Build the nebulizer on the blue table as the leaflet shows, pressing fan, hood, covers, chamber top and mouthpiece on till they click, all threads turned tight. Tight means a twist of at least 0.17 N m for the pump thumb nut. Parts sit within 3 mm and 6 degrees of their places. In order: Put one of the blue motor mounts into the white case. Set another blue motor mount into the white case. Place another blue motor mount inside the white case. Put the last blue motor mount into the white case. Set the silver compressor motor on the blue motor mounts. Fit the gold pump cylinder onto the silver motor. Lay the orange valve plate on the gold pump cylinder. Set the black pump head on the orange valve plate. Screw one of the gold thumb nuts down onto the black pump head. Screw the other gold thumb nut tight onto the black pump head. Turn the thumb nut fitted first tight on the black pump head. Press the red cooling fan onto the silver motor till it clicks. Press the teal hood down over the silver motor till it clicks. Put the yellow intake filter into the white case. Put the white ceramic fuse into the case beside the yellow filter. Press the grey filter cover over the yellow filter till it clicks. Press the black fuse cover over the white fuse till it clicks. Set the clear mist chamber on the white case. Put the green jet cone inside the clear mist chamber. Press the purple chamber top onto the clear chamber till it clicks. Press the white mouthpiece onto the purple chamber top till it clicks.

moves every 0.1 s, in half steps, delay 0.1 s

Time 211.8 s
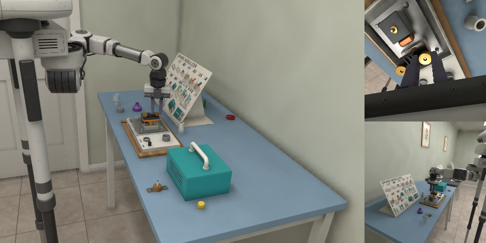C524 R482638574500600500600500506021e397570600

R503500501499502498509
hold
hold
hold
hold
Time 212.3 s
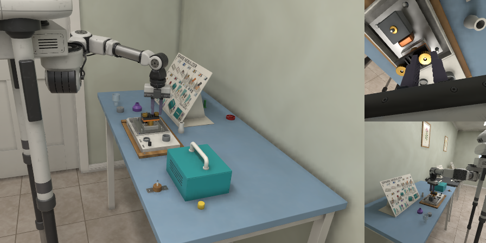C524 R482638574500600500600500506025e396570600

R502500499500500500500
hold
hold
R498500501
hold
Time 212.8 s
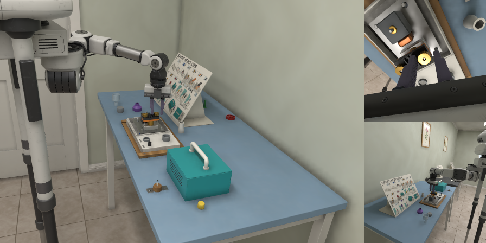C524 R482638574500600500600500506030e397570600

hold
hold
R500492500
R500480500
R500454500
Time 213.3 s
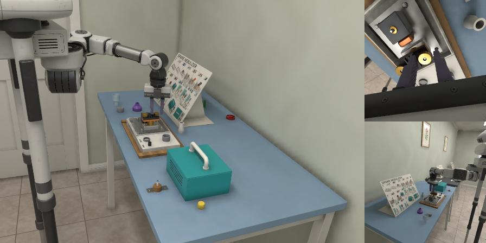C524 R482637574500600500600500506030e396569600

R500432500
R502414499
R501406497
R500402500
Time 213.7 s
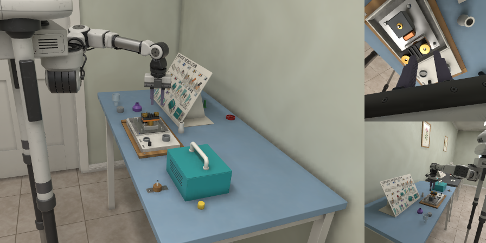C524 R482621574500600500600500506030e395561598

R500402500
R500404500
R500404500
R500404500
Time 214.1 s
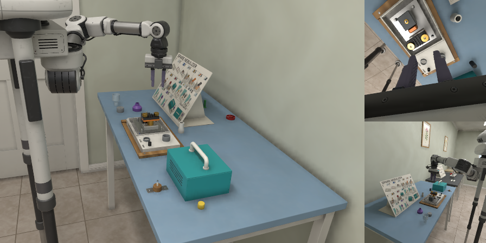C524 R482601574500600500600500506030e395551595

R500408500
R500424500
R499444498
R502470499
